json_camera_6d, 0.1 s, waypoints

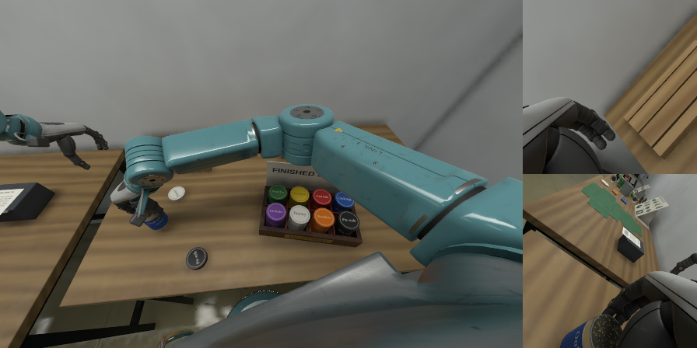R -297 98 454, 0 62 78, -99 -13 11, 46, tips 15 15 124, 21 76 125, 4 77 126. L -500 -56 520, 0 62 78, -4 78 -62, 65, tips 15 -7 125, 22 -87 125, 4 -86 125. Base. Head -20 51. Camera 515, 0 -62 -78
{"right": {"position": [-0.297, 0.098, 0.454], "rotation": [-0.169, 0.774, -0.611, -0.986, -0.132, 0.105], "gripper": 0.046, "thumb": [0.015, 0.015, 0.124], "index": [0.021, 0.076, 0.125], "middle": [0.004, 0.077, 0.126]}, "left": {"position": [-0.500, -0.056, 0.520], "rotation": [0.999, 0.028, -0.027, -0.039, 0.781, -0.623], "gripper": 0.065, "thumb": [0.015, -0.007, 0.125], "index": [0.022, -0.087, 0.125], "middle": [0.004, -0.086, 0.125]}, "base": [0.000, 0.000, 0.000], "head": [-0.352, 0.898]}

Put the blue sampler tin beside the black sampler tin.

{"right": {"position": [-0.297, 0.098, 0.455], "rotation": [-0.169, 0.774, -0.610, -0.986, -0.132, 0.105], "gripper": 0.030, "thumb": [0.015, 0.020, 0.123], "index": [0.021, 0.073, 0.125], "middle": [0.004, 0.073, 0.125]}, "left": {"position": [-0.500, -0.056, 0.520], "rotation": [0.999, 0.030, -0.025, -0.039, 0.787, -0.616], "gripper": 0.065, "thumb": [0.015, -0.007, 0.125], "index": [0.022, -0.087, 0.125], "middle": [0.003, -0.087, 0.125]}, "base": [0.000, -0.001, 0.000], "head": [-0.348, 0.898]}
